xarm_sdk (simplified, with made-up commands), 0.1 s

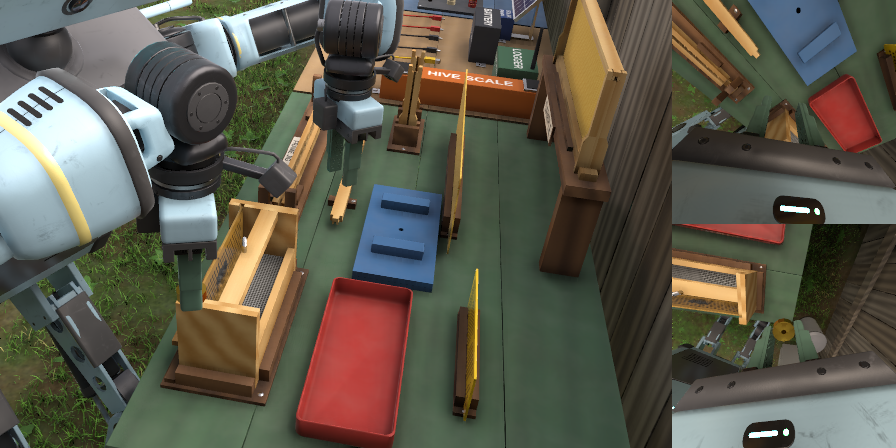R 440 -84 218, 0 0 -100, 73 -68 0, 28. L 370 295 156, 1 0 -100, 90 -44 1, 34. Base. Camera 855 -493 698, -43 70 -57, 82 57 8
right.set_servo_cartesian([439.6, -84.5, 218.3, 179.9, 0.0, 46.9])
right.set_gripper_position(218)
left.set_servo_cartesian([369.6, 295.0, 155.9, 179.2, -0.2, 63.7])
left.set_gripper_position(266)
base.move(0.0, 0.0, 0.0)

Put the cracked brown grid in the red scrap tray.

right.set_servo_cartesian([439.3, -84.5, 218.2, 180.0, 0.0, 46.9])
right.set_gripper_position(0)
left.set_servo_cartesian([362.1, 242.6, 172.3, 179.3, 0.2, 76.2])
base.move(-0.2, 0.0, 0.0)
